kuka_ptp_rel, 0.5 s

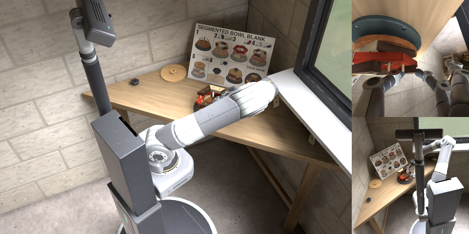R joints 44 50 50 106 -13 81 126, 461 137 98, -46 68 -58, -85 -52 7, 23, tips 0 -25 176, 30 95 176, 0 21 178, -30 95 176. Torso joints 741. Base. Camera -348 -732 1355, 37 55 -75, 79 -61 -6

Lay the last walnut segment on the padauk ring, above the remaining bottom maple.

PTP_REL {A1 2.43, A2 -1.72, A3 1.51, A4 0.43, A5 0.71, A6 0.92, A7 0.73}
GRIP(35.8)
SET_thumb({thumb_x 0.0, thumb_y -9.2, thumb_z 1.1})
SET_index({index_x 0.0, index_y 14.1, index_z -8.1})
SET_middle({middle_x 0.0, middle_y 9.3, middle_z 1.2})
SET_ring({ring_x 0.0, ring_y 14.1, ring_z -8.1})
